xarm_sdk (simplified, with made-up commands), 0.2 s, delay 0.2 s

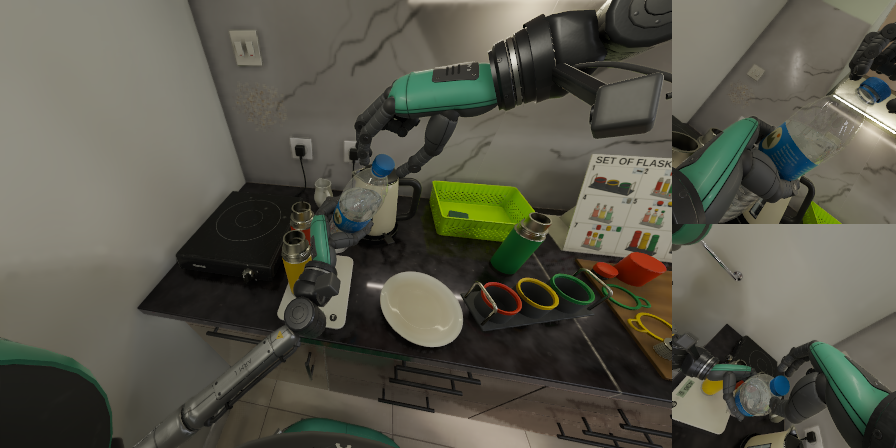R 396 -4 407, 26 31 -91, 6 94 33, 39, tips 15 20 124, 23 74 125, 6 74 126, -10 40 66, -22 40 59. L 458 32 263, 77 -64 0, -57 -69 -44, 56, tips 14 -14 124, 20 -91 128, 3 -78 126, -12 -83 122, -28 -86 109. Base. Head 10 40. Camera 100 14 551, 73 13 -67, 17 -99 -1
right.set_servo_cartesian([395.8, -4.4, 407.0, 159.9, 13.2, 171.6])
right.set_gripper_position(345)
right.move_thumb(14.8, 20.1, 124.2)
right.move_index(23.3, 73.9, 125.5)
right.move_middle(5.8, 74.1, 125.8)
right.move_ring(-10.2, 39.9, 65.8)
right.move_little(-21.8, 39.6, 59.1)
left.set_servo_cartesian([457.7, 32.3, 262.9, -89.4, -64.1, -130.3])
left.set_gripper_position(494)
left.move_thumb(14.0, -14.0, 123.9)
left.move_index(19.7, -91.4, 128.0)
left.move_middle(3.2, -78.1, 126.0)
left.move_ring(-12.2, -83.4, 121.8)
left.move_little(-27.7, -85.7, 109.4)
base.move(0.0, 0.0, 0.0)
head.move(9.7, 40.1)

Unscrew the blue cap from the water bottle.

right.set_servo_cartesian([394.4, -3.5, 407.6, 156.0, 1.7, 143.6])
right.set_gripper_position(341)
right.move_thumb(14.9, 19.5, 124.2)
right.move_index(23.3, 74.0, 125.5)
right.move_middle(5.8, 74.3, 125.8)
right.move_ring(-10.3, 39.9, 65.9)
right.move_little(-21.4, 39.6, 58.6)
left.set_servo_cartesian([456.9, 32.6, 264.6, -89.9, -64.0, -129.8])
left.set_gripper_position(357)
left.move_thumb(18.5, -48.0, 116.9)
left.move_index(20.8, -82.4, 129.1)
left.move_middle(4.3, -64.2, 122.8)
left.move_ring(-12.3, -83.1, 121.8)
left.move_little(-27.8, -85.7, 109.4)
